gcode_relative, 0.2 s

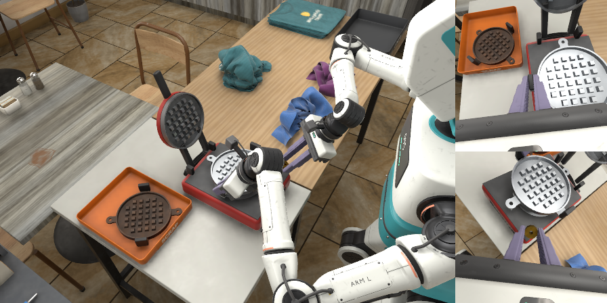R 424 -21 928, 53 13 -84, 52 -83 20, 28. L 577 136 934, 55 -13 -82, -21 -98 2, 12. Base. Camera 298 689 1770, 27 -61 -74, -93 -37 -4

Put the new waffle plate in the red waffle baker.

T1 G91 G1 X0.0 Y0.0 Z0.0 A0.0 B0.0 C0.0 S0.1
T2 G91 G1 X-0.3 Y-0.8 Z-3.5 A0.0 B0.0 C0.0 S0.0
